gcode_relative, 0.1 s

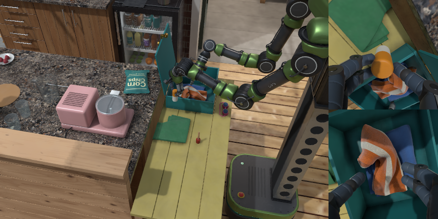R 569 -198 161, 26 0 -97, -18 -98 -5, 56, tips 0 -37 146, 12 36 147, -12 36 147. L 654 -12 214, 0 0 -100, 74 -67 0, 24, tips 0 21 145, 12 -21 146, -12 -19 146. Base. Camera 441 1347 1472, 14 -68 -72, -98 -20 -1

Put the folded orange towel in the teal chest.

T1 G91 G1 X-0.2 Y-0.9 Z0.4 A-0.4 B0.1 C2.4 S56.7
T2 G91 G1 X0.0 Y0.0 Z0.0 A0.0 B0.0 C0.0 S9.0
